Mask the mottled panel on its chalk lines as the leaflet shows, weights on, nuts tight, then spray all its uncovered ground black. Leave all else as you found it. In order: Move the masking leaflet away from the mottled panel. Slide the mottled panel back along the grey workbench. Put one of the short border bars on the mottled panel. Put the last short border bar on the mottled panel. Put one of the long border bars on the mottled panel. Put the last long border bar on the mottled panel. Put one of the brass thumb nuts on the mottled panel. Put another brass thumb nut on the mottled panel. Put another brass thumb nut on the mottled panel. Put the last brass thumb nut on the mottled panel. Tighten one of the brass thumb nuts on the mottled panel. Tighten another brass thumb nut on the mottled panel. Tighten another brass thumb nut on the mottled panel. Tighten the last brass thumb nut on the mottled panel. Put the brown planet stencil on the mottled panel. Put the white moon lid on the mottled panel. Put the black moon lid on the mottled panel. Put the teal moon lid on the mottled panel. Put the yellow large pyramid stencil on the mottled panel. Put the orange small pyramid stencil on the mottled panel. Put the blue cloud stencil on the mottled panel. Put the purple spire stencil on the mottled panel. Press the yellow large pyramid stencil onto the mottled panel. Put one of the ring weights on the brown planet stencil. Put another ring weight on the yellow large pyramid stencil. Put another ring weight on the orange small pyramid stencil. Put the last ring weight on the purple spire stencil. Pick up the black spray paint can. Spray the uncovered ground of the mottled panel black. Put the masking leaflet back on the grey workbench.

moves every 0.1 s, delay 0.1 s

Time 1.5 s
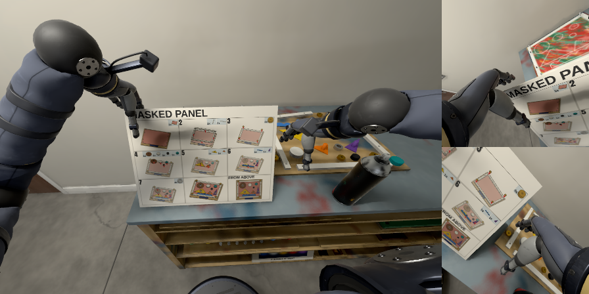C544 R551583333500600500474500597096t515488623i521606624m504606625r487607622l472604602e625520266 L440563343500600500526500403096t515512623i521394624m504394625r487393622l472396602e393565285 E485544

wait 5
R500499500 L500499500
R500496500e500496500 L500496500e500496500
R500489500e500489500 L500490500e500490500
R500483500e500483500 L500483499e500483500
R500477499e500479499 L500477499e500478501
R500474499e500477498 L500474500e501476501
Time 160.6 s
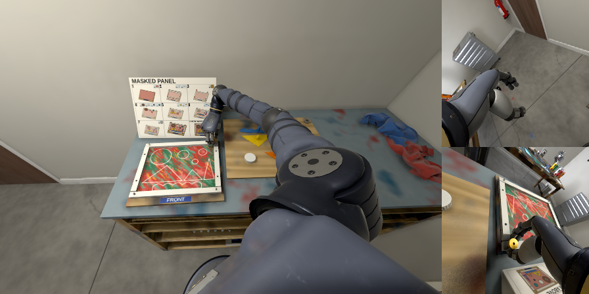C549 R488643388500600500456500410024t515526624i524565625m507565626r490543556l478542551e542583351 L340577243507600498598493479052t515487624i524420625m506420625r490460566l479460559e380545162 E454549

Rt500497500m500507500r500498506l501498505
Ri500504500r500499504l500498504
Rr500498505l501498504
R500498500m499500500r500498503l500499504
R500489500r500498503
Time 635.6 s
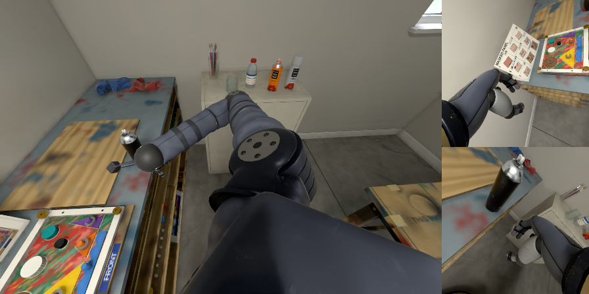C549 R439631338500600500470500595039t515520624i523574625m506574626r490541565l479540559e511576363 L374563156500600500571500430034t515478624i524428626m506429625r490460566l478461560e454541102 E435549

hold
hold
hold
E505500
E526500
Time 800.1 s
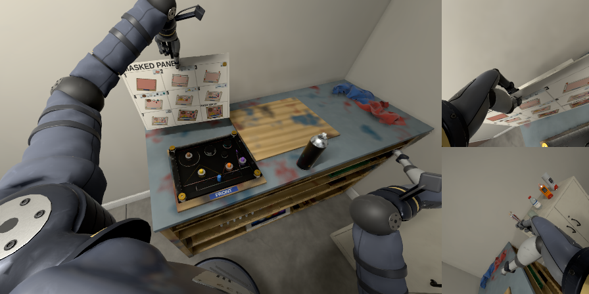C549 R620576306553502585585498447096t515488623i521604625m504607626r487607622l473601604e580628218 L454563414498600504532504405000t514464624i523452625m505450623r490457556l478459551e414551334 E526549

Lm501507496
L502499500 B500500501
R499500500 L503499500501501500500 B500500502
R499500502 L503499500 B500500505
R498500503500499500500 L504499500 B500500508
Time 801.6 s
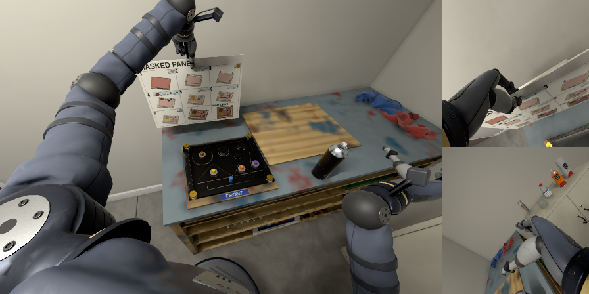C549 R617577310550502587587498450096t515488623i521604625m504607626r487607622l473601604e579628220 L469564417499600504523504403000t515464624i523451625m506450623r490457556l478459551e424551338 E526549

R499500501 L529498501501504500500 B500500523
L530498501500504500500 B500500523
R500499500 L531498501500504500500 B500500523
R500499500 L531499500501504500500 B500500523
R500500500 L531499499501505500500 B500500523
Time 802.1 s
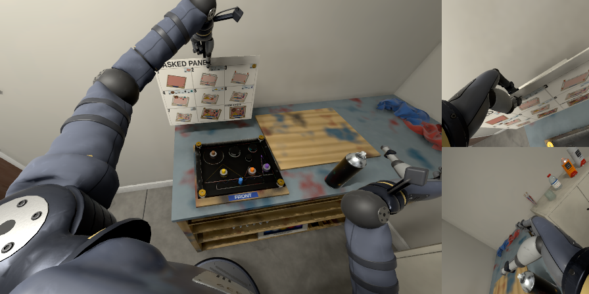C549 R617577311549502587587497451096t515488623i521604625m504607626r487607622l473601604e579628220 L485564418499600504516504401000t515464624i523451625m506450623r490457556l478459551e435550341 E526549

L530499499500505500500 B500500523
L530498499500504500500 B500500522
R500500498 L530498498501504499500t502480492i500502499m499508495 B500500521
R501500497 L530498497501504499500e518493500 B500500520
R502499497 L528499497500504500500e519494499 B500500518
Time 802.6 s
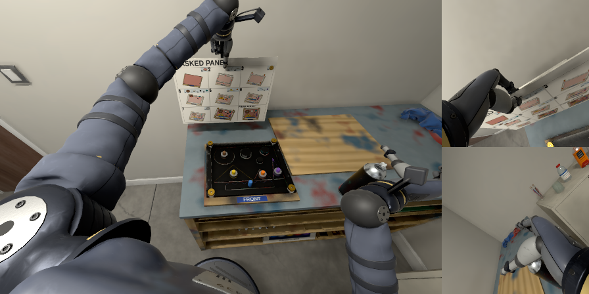C549 R616577311549502587587498451096t515488623i521604625m504607626r487607622l473601604e579628220 L502564418500600505507505400000t515464624i523451625m506451623r490457556l478459551e447549342 E526549

R502499497500501500500 L526498497500504500500e520496499 B500500516
R503499496 L525498497500504500500 B500500515
R502500496500501500500 L522499497501503500500 B500500514
R502500496 L520499496501503500500 B500500511
R502500496500501500500 L518499496500503500500 B500500509
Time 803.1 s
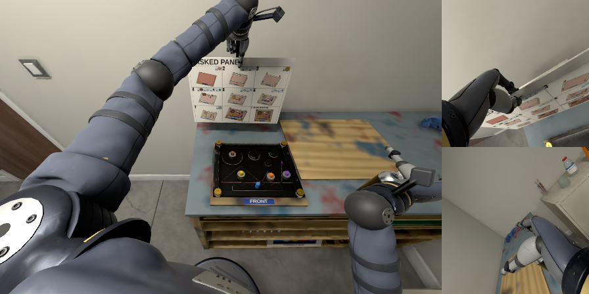C549 R618576309550502586586498450096t515488623i521604625m504607626r487607622l473601604e579628220 L516563417500600505500505400000t515464624i523451625m507450623r490457556l478459551e458545342 E526549

R503500495 L515498497500502500500 B500500507
R503500495500501500500 L512498497501502500500 B500500505
R502499495 L510499497
R502499495500501500500 L508499498500501500500
R503500496 L506498499500501500500i500501499m498509494
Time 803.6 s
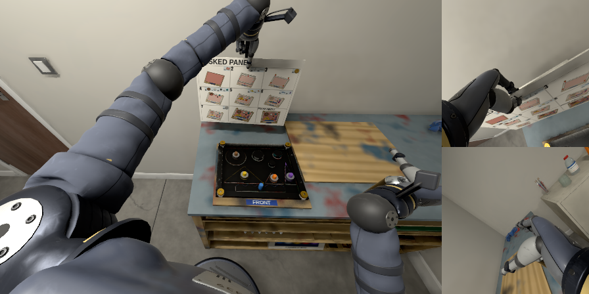C549 R619576307552502586586498448096t515488623i521604625m504607626r487607622l473601604e580628218 L524564415500600505496505400000t515464624i523451625m507450623r490457556l478459551e464545341 E526549

R503500496500501500500 L505498499
Lt503480492m500508495
Lm503506497
hold
Lm499508496
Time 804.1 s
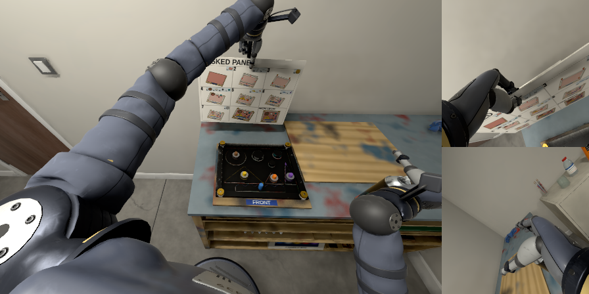C549 R620576306553502585585498447096t515488623i521604625m504607626r487607622l473601604e580628218 L526563415500600505495505400000t515464624i524450625m506451623r490457556l478459551e466544341 E526549

hold
hold
hold
hold
hold
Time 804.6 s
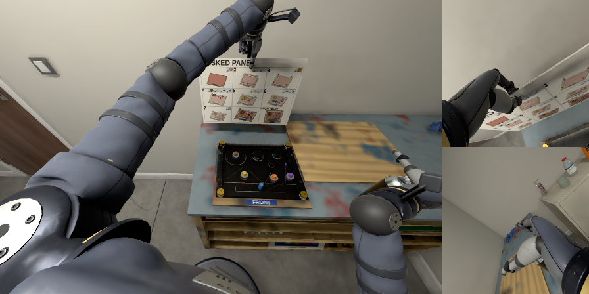C549 R620576306553502585585498447096t515488623i521604625m504607626r487607622l473601604e580628218 L526563415500600505495505400000t515464624i524450625m506450623r490457556l478459551e466544341 E526549

hold
hold
Lt501481492
hold
hold
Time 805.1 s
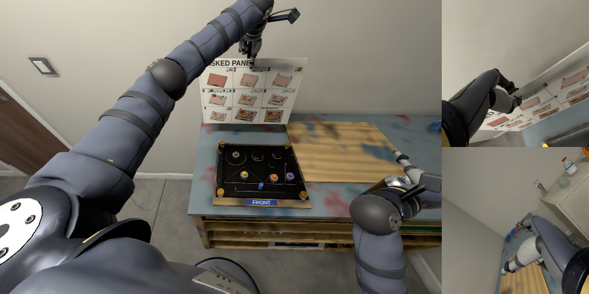C549 R620576306553502585585498447096t515488623i521604625m504607626r487607622l473601604e580628218 L526564415500600505495505400000t515464624i524450625m506451623r490457556l478459551e466544341 E526549

hold
hold
hold
R500499499
R499496501500499498500
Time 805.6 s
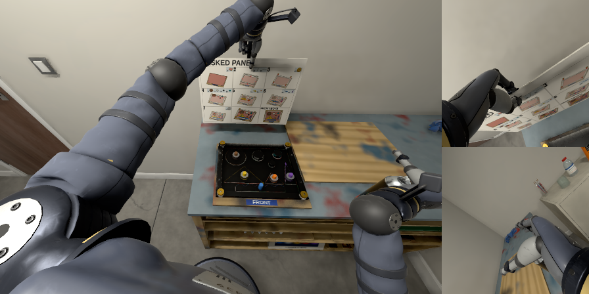C549 R620576306553502585585498447096t515488623i521604625m504607626r487607622l473601604e580628218 L526564415500600505495505400000t515464624i524450625m506451623r490457556l478459551e466544341 E526549

R499490504500498494500
R498484506500496490500
R495478508500494486500e511496498
R492473510500493482500e512495498
R488469512499492478500e517492497
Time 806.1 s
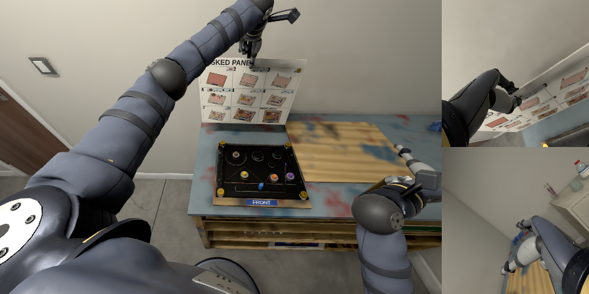C549 R619569308548495588587485452096t515488623i521604625m504607626r487607622l473601604e584626217 L526563415500600505495505400000t515464624i524450625m506451623r490457556l478459551e466544341 E526549

R483466514498490475500e521489496
R478466516497489472500e523488496
R472468516497489469500e524486495
R466472516495488466500e526483494
R460478516493487463500e527481492
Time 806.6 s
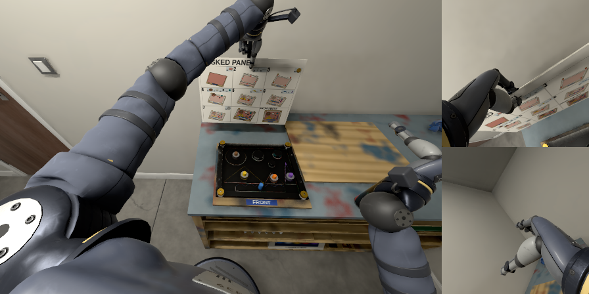C549 R607551317525481595576442469096t515488623i521604625m504607626r487607622l473601604e595620216 L526563415500600505495505400000t515464624i524450625m506451623r490457556l478459551e466544341 E526549

R457487515491487462500e528479492
R456498514489487460500e528477491
R457508511488486460500e527475490
R460516507487484463500e526473490
R466520502485481470500e524472490
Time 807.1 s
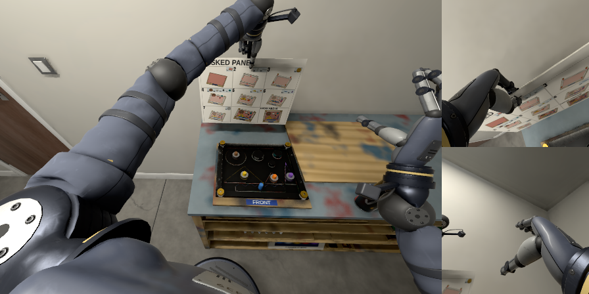C549 R583547326490494599520402496096t515488623i521604625m504607626r487607622l473601604e610609212 L526563415500600505495505400000t515464624i524450625m506451623r490457556l478459551e466544341 E526549

R473523498481480478500e522471491
R483528495476482484500e520471491
R495532493472487487500e518473490
R508535492470494489500e516473490 Lt500481493m499509495
R518534491470500490500e515472488
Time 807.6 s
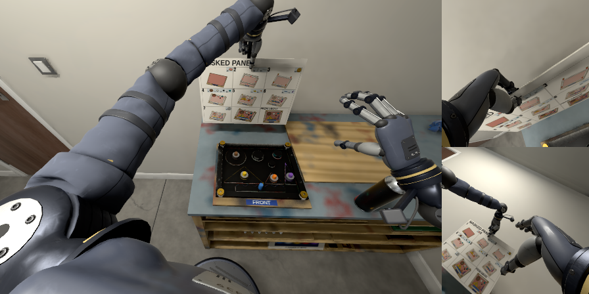C549 R570564324465540585475409533096t515488623i521604625m504607626r487607622l473601604e621594207 L526564415500600505495505400000t515464624i524450625m506451623r490457556l478459551e466544341 E526549

R527533489470506491500e512473489
R535528488472512493500
R539522487475515494500
R540517486479517495500 Lt501480492i499502499m503507496
R539512485483518496500
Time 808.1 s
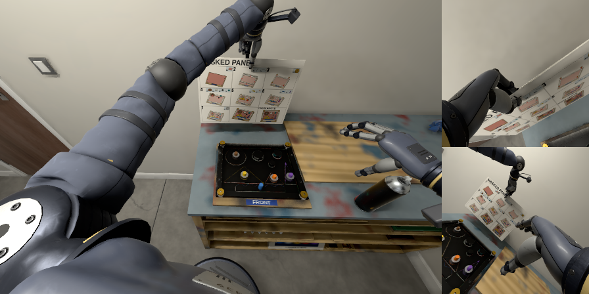C549 R587582318483582554473443578096t515488623i521604625m504607626r487607622l473601604e628580201 L526563415500600505495505400000t514464624i524451625m502452623r490457556l478459551e466544341 E526549

R535506486486518498500
R528502489490515499500
R520500492494512500500
R513499494496509500500
R507498496498506500500
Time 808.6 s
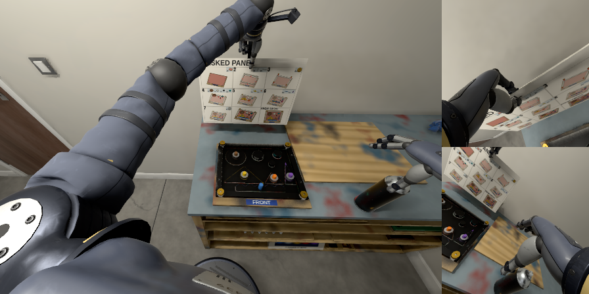C549 R605586311499593536498464593096t515488623i521604625m504607626r487607622l473601604e629573197 L526563415500600505495505400000t514464624i523451625m507451623r490457556l478459551e466544341 E526549

R503499498
hold
Lm498509494
hold
hold
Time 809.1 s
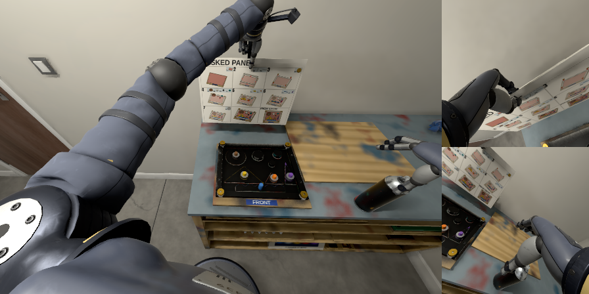C549 R607586310501594534503466594096t515488623i521604625m504607626r487607622l473601604e629572197 L526564415500600505495505400000t514464624i523451625m506451623r490457556l478459551e466544341 E526549

hold
hold
R499499500
hold
hold
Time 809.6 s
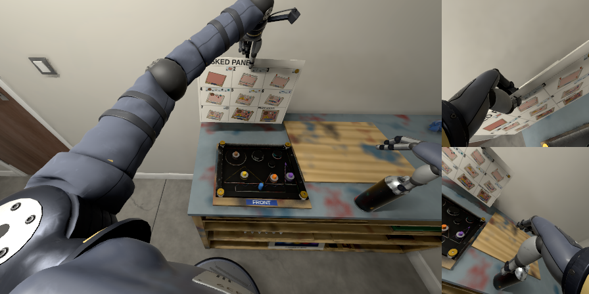C549 R607586310501594534502466594096t515488623i521604625m504607626r487607622l473601604e629572197 L526564415500600505495505400000t514464624i523450625m502452622r490457556l478459551e466544341 E526549

hold
hold
hold
hold
hold
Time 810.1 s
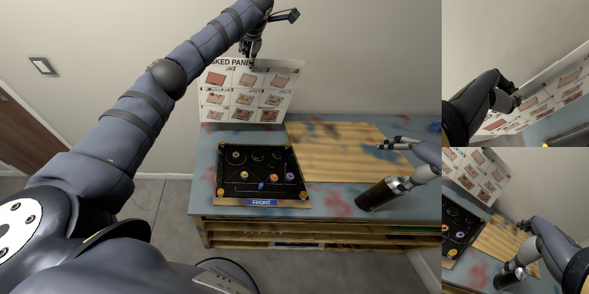C549 R607585310501594534502466594096t515488623i521604625m504607626r487607622l473601604e629572197 L526564415500600505495505400000t514464624i523450625m502452622r490457556l478459551e466544341 E526549

hold
hold
Lt500480492i499503498
hold
hold
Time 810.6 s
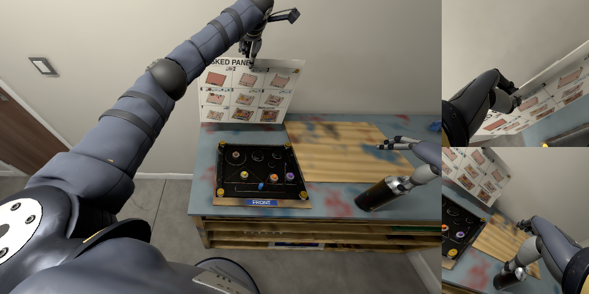C549 R607586310501594534502466594096t515488623i521604625m504607626r487607622l473601604e629572197 L526564415500600505495505400000t514464624i523450625m502452622r490457556l478459551e466544341 E526549

hold
hold
hold
hold
hold
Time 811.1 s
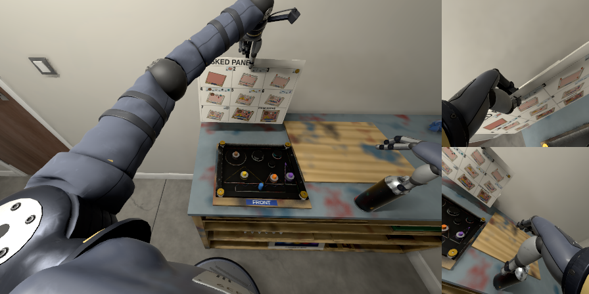C549 R607586310501594534502466594096t515488623i521604625m504607626r487607622l473601604e629572197 L526564415500600505495505400000t513464624i523451625m502452622r490457556l478459551e466544341 E526549

hold
hold
hold
hold
hold
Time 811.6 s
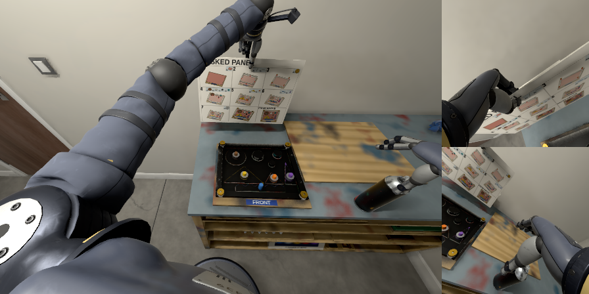C549 R607586310501594534502466594096t515488623i521604625m504607626r487607622l473601604e629572197 L526564415500600505495505400000t513464624i523451625m502452622r490457556l478459551e466544341 E526549

Lt499481492m503509494
hold
hold
hold
hold
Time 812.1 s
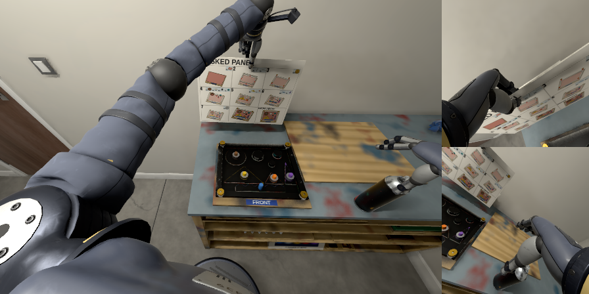C549 R607586310501594534502466594096t515488623i521604625m504607626r487607622l473601604e629572197 L526564415500600505495505400000t513464624i523451625m502452622r490457556l478459551e466544341 E526549

hold
hold
hold
hold
hold
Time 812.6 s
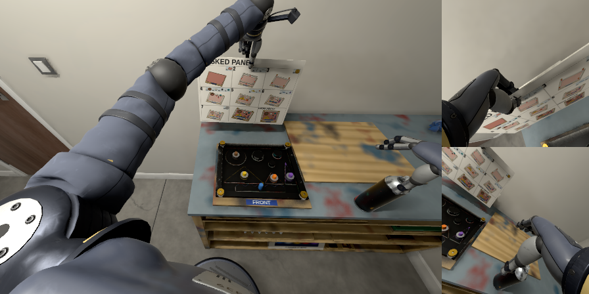C549 R607586310501594534502466594096t515488623i521604625m504607626r487607622l473601604e629572197 L526564415500600505495505400000t513464624i523451625m502452622r490457556l478459551e466544341 E526549

Ri501502499r500496500
Ri502502499r500476499l500491503
Ri503502499m501500499r501442480l504460501 Lt500480492i499504498m503508495
Rm502500500r502441455l507440478
Rr502463448l505452454 Lt499480492i499504498m501507496
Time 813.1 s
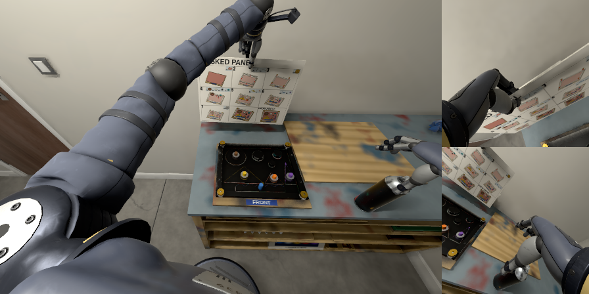C549 R607586310501594534502466594096t515488623i522602625m504607625r487577619l474586610e629572197 L526564415500600505495505400000t513464623i523451625m504452622r490457556l478459551e466544341 E526549

Rm501500500r502490465l502480457 Li499503498m498503499
Rl500500479
Rr501501497l501501495 Lt501480493i500501499m499508496
Rr500500499l501500498 Lt503481493i500501499m499510494
Rl500500498
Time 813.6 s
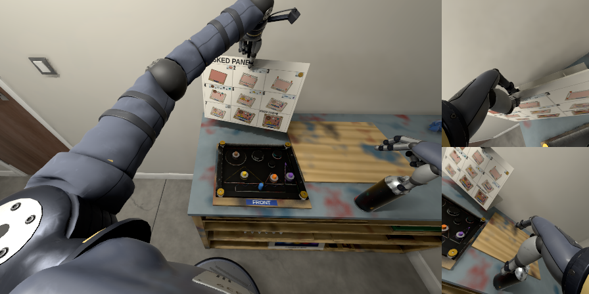C549 R607586310501594534502466594096t515488623i523602626m506606625r490540567l479539563e629572197 L526564415500600505495505400000t510463623i522453625m506448624r490457556l478459551e466544341 E526549

Rl500500498 Li500501499m500512493
R499501499l500500498
R495509500499500500500
R489521501497499499500t500503501i500499500m500496500 Lt504480493i499502499
R482535503496499498500t500505501i500498500m500495500
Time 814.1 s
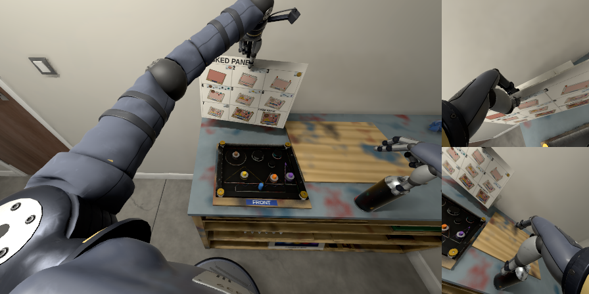C549 R606587310501594534503466594096t515487623i523602626m506607625r490540566l479539560e629573197 L526563415500600505495505400000t511464623i523452625m504450623r490457556l478459551e466544341 E526549

R476546503496499498500m500495500
R470551502496498498500t500506501i501502499m500495500
R465551500496498497500t500506500i501503498m500495500e489529511 Lt505480492
R460547497497498498500t500506500i501504498m500495500e485532511
R456544495498499498500t500505500i500509498m500495500e481536509
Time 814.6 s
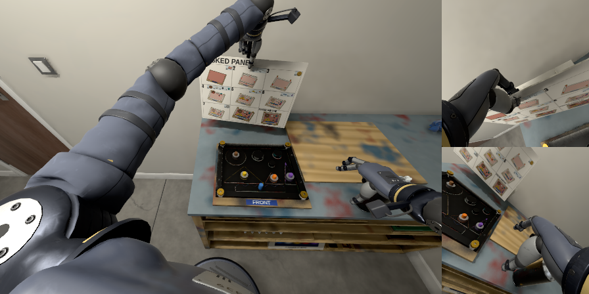C549 R592612311504596526498474596086t515496624i523595627m506599625r490540566l479539560e625587203 L526564415500600505495505400000t511464624i522452625m504450623r490457556l478459551e465544341 E526549

R452540493499499499500t500505500m500495500
R449535491500499500500t500506500m500495500
R446528489502500500500t500505500m500495500
R443521488504501501500t500505500m500495500 Lt506480492i500503498
R443513487505502502500t500505500m500495500
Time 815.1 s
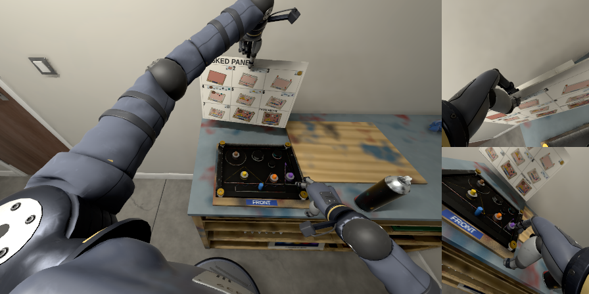C549 R565632306505597526497474597077t515504624i523602626m506591625r490540566l479539560e611607206 L526564415500600505495505400000t511463623i522452625m504450623r490457556l478459551e466544341 E526549

R447506487505502503500t500505500m500495500
R458501489504502503500t500504500m500495500
R472499492503502502500t500504500m500495500
R486499496502502501500t500504500m500495500
R496499499t500504500m500495500
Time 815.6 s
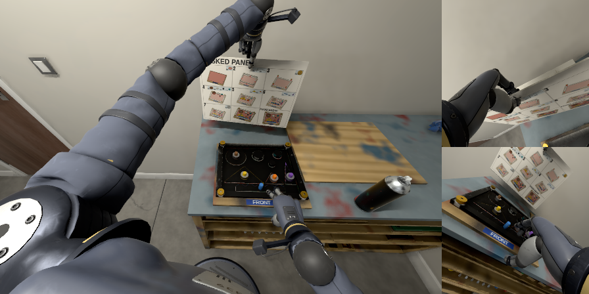C549 R541636301501594533502467594067t515511624i523602625m506583625r490540566l479539560e592622204 L526563415500600505495505400000t512464623i523452625m504450623r490457556l478459551e466544341 E526549

Rt500503500m500495500
Rt500503500m500495500 Lt507480492i499503498m500511493
Rt500503500m500495500
Rm500495500
Rt500503500m500495500 Lm497508495
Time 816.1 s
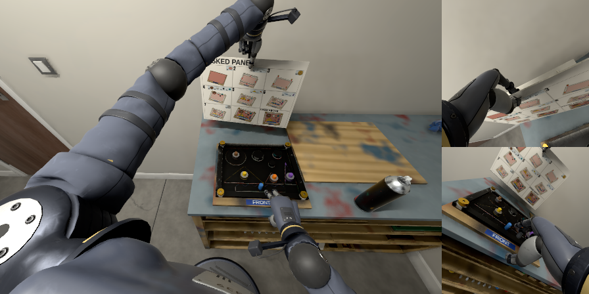C549 R539635301501594534503466594058t515515624i523602625m506575625r490540566l479539560e590623204 L526564415500600505495505400000t513464624i523452625m508450623r490457556l478459551e466544341 E526549

Rm500495500
Rt500502500m500495500
Rt500502500m500495500 Lt506480492m498510493
Rt500502500m500495500
Rt500503500m500495500
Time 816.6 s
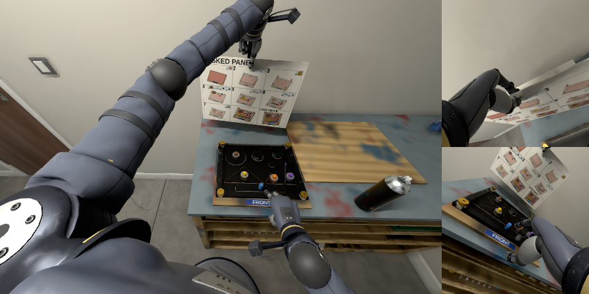C549 R539635301501594534503466594051t515519624i523602625m506567625r490540566l479539560e590623204 L526564415500600505495505400000t513464623i523452625m506450623r490457556l478459551e466544341 E526549

Rm500495500 Lm500511493
Rt500503500m500495500
Rm500495500
Rt500503500m500495500 Li498504498m498509495
Rt500503500m500495500
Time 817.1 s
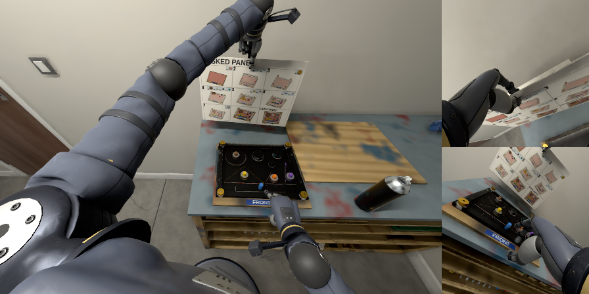C549 R539635301501594534503466594044t515522624i523602625m506560625r490540566l479539560e590623204 L526564415500600505495505400000t514464624i523452625m508450623r490457556l478459551e466544341 E526549

Rt500503500m500495500
Rt500503500m500495500 Lt506479492i499503498m500511493
Rt500503500m500495500
Rt500503500
Rt500503500
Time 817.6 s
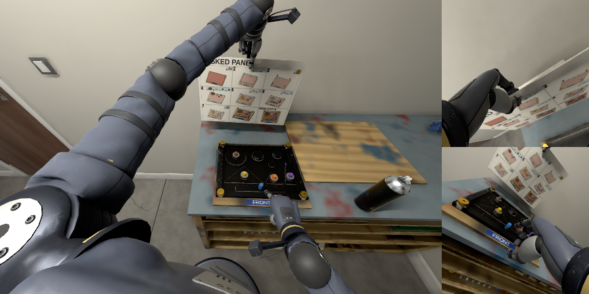C549 R539635301501594534503466594036t515526624i523602625m506552625r490540566l479539560e590623204 L526564415500600505495505400000t514464624i522451625m505451623r490457556l478459551e466544341 E526549

Rt500503500
Rt500503500
Rt500503500
Rt500503500
Rt500503500
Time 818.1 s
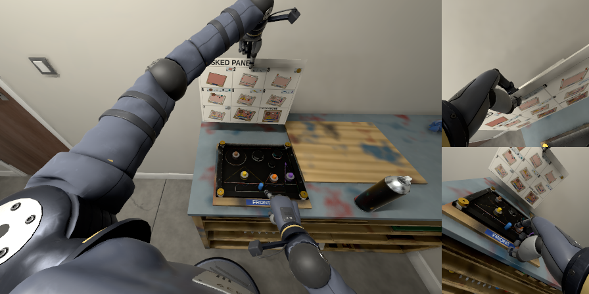C549 R539635301501594534503466594030t515531624i523602625m506550625r490540566l479539560e590623204 L526564415500600505495505400000t514464624i522451625m505451622r490457556l478459551e466544341 E526549

Rt500503500
Rt500501499i500499500m500512499r500500499l500501499
Rt500496500m500514500r500501500l500501500
Ri500491500r500501500
hold
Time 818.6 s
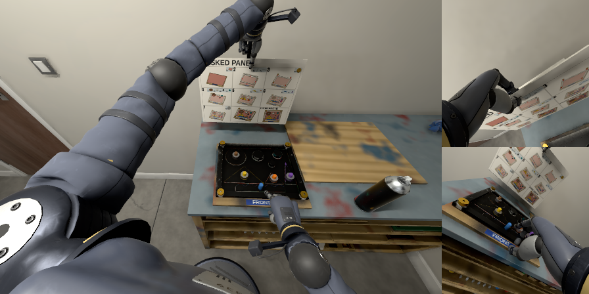C549 R539635301501594534503466594030t515533624i523599626m506559625r490540566l478539559e590623204 L526564415500600505495505400000t514464624i522451625m505451623r490457556l478459551e466544341 E526549

hold
Ri501493499r500499500
Ri501491500
Ri500490500
Ri500489500
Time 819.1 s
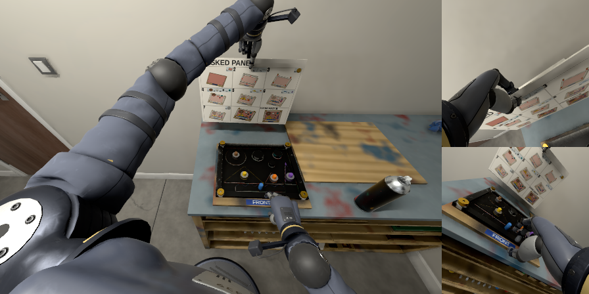C549 R539635301501594534503466594030t515530624i524587626m506564625r490540566l478539560e590623204 L526564415500600505495505400000t514464624i522451625m505451623r490457556l478459551e466544341 E526549

Ri500489500
Ri500488500
Rt500499500i500490500
Rt500508498i499497499m500497499r500500499l501500499
Rt499500500i500496500m501500500r500501500l501500500
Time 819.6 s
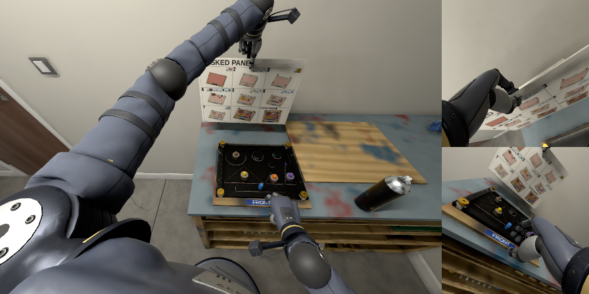C549 R539635301501594534503466594022t515530624i524570626m506564625r490540566l478539560e590623204 L526564415500600505495505400000t514464624i522451625m505451623r490457556l478459551e466544341 E526549

Rt500503500i500494500m500495500
Rt500501501i500495500
Rt500503500i500494499m500495500
Rt500504500i500494500m500495500
Rt500504500m500495500
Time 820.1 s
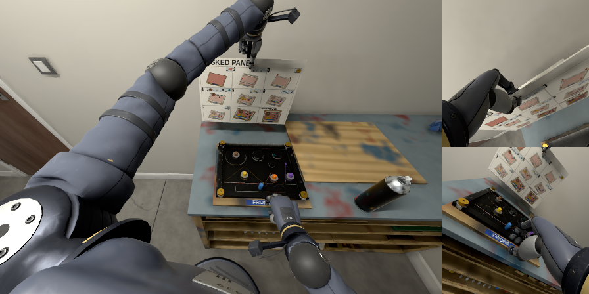C549 R539635301501594534503466594012t515534624i524563625m506559625r490541566l479540560e590623204 L526564415500600505495505400000t514464624i522451625m505451623r490457556l478459551e466544341 E526549

Rt500504500i500495500m500495500
Rt500504500i500494500m500495500
Rt500504500i500494500
Rt500504500i500494500
Rt500502499i500498499m500498499
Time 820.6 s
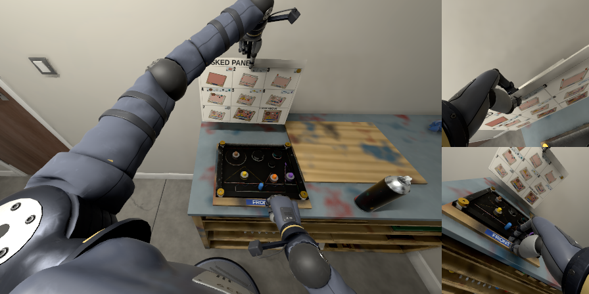C549 R539635301501594534503466594000t515540624i524554626m506551626r490541566l479540560e590623204 L526564415500600505495505400000t514464624i522451625m505451623r490457556l478459551e466544341 E526549

Rt501509497i499495498m500495498r500500498l500500498
Rt501514495i498492497m499493497r500500497
Rt502517494i498493497m499493496l500500497
Rt501507498i500499499m500498498r500500497l501500497
Rt501503499i500501500m501500499r500500497
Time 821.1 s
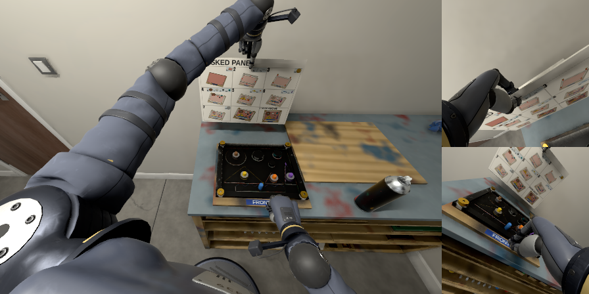C549 R539635301501594534503466594000t514542624i523548625m506549625r490541564l479540558e590623204 L526564415500600505495505400000t514464624i522451625m505451623r490457556l478459551e466544341 E526549

Rt501502499i500502500m501500500l500500498
Rt500503499i500502500m500499500r500501499
Rl499500500
Ri501501500 Lt504479491i500503498m500509494
hold
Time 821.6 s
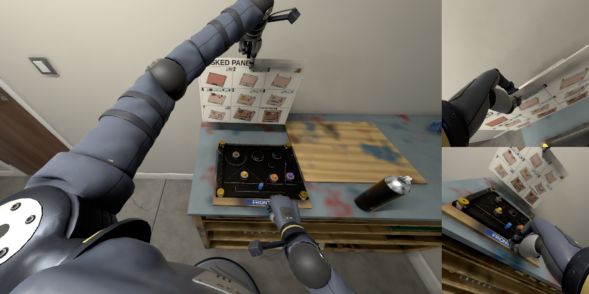C549 R539635301501594534503466594000t514541624i523548625m506550625r490541561l479540555e590623204 L526564415500600505495505400000t514464624i522451625m505451623r490457556l478459551e466544341 E526549

Rl501500500
R499503500i500502500
R499513503t500503499r500500501l501500501
R499522505500499501500
R500527504e501499494
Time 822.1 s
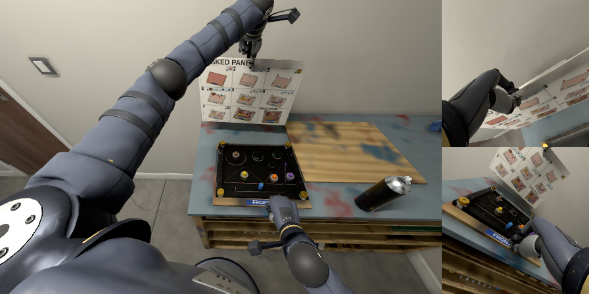C549 R539638301501594534503466594000t514541624i523548625m506550625r490541561l479540555e590623203 L526563415500600505495505400000t513464623i523451625m505451623r490457556l478459551e466544341 E526549

R501527502501500500500t500504498e500499494
R500521501m500498499
R500514500r499500499l500500499
R500507499
hold
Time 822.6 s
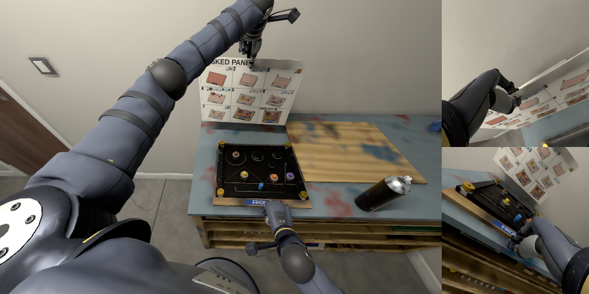C549 R539650303501594534502466594000t514540624i523548625m506550625r490541562l479540556e589623200 L526563415500600505495505400000t513464623i523451625m505451623r490457556l478459551e466544341 E526549

R500500500
hold
hold
R500499505
R500499511
